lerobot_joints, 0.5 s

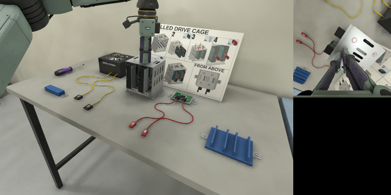R joints -33 118 88 74 63 99 -162, 786 -80 166, 0 0 -100, 89 46 0, 5. Torso joints 571. Base. Camera 202 -330 368, 80 32 -51, 40 -92 4
{"j1.pos": -33.1, "j2.pos": 118.2, "j3.pos": 88.2, "j4.pos": 74.5, "j5.pos": 62.9, "j6.pos": 98.9, "j7.pos": -161.5, "grip.pos": 4, "t1.pos": 570.8, "forward.pos": 0.0, "left.pos": 0.0, "turn_left.pos": 0.0}

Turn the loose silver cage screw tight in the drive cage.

{"j1.pos": -33.2, "j2.pos": 117.9, "j3.pos": 88.3, "j4.pos": 74.8, "j5.pos": 63.2, "j6.pos": 98.6, "j7.pos": -160.6, "grip.pos": 1, "t1.pos": 570.8, "forward.pos": 0.0, "left.pos": 0.0, "turn_left.pos": 0.0}
